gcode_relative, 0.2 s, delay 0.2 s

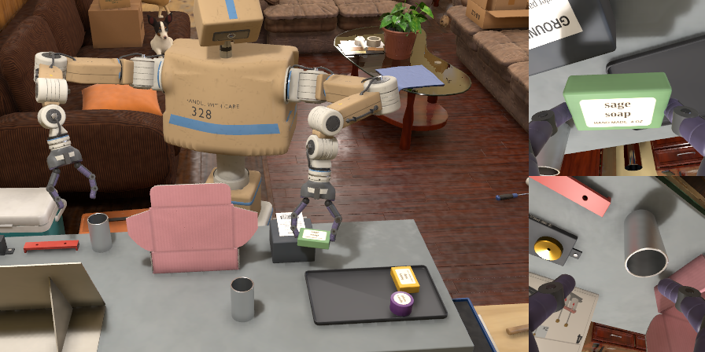R 500 -317 163, 31 31 -90, -71 70 0, 75, tips 0 -46 146, 0 46 147. L 476 350 121, 38 0 -92, -1 100 0, 79, tips 0 49 146, 0 -46 147. Base. Camera 1852 490 1142, -84 -17 -52, -20 98 0

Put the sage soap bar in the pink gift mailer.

T1 G91 G1 X0.0 Y0.0 Z0.0 A0.0 B0.0 C0.0 S75.3
T2 G91 G1 X-13.0 Y-54.6 Z0.7 A-0.3 B0.0 C-5.1 S64.0
